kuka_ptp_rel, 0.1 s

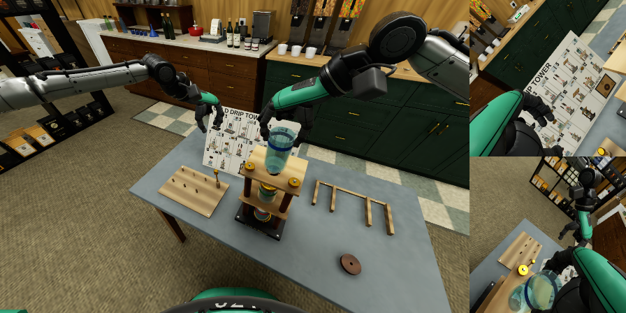R joints 78 59 -57 122 95 -73 -3, 401 -105 1144, 1 0 -100, 44 90 0, 51, tips 15 13 124, 24 78 126, 6 78 125, -10 42 56, -22 42 51. L joints 99 42 -98 91 92 -49 4, 560 80 1062, 1 0 -100, -69 72 -1, 36, tips 15 -21 124, 24 -73 125, 6 -72 126, -10 -40 66, -22 -39 59. Torso joints 329. Base. Head 0 43. Camera 104 0 1387, 70 0 -72, 0 -100 0

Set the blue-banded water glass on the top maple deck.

R: PTP_REL {A1 -0.32, A2 0.16, A3 -0.08, A4 0.16, A5 -0.20, A6 0.26, A7 -0.09}
R: GRIP(35.6)
